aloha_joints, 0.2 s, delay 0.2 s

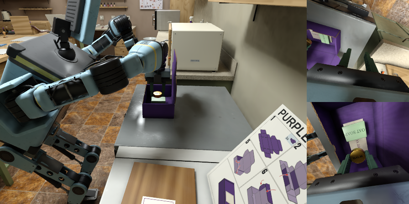R joints 146 10 -98 76 -68 91 -22, 552 -12 92, 0 1 -100, 100 -5 0, 42. L joints 155 57 -82 124 102 -100 69, 443 247 186, 38 0 -93, -1 100 -1, 40. Torso joints 280. Base. Camera 531 -835 491, 0 88 -48, 100 0 0
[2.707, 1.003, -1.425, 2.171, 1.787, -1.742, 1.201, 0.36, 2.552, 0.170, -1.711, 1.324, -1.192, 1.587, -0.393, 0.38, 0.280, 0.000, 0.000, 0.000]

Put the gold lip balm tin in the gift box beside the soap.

[2.706, 1.003, -1.425, 2.171, 1.787, -1.742, 1.201, 0.36, 2.469, 0.179, -1.751, 1.372, -1.262, 1.501, -0.369, 0.29, 0.280, 0.000, 0.000, 0.000]
